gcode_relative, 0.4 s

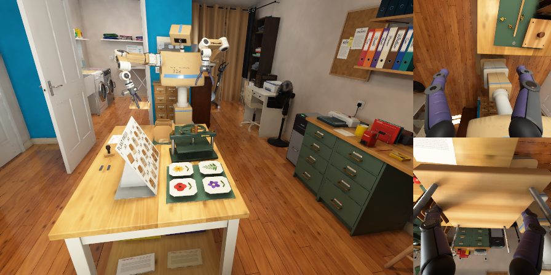R 388 -401 1018, 2 37 -93, -100 7 0, 126, tips 0 -81 142, 0 81 142. L 389 127 1183, 0 0 -100, 0 -100 0, 126, tips 0 75 146, 0 -74 147. Base. Camera 2026 -308 1464, -87 25 -41, 26 97 5

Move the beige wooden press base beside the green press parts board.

T1 G91 G1 X-2.7 Y-4.2 Z-79.4 A0.2 B-0.1 C-0.3 S126.1
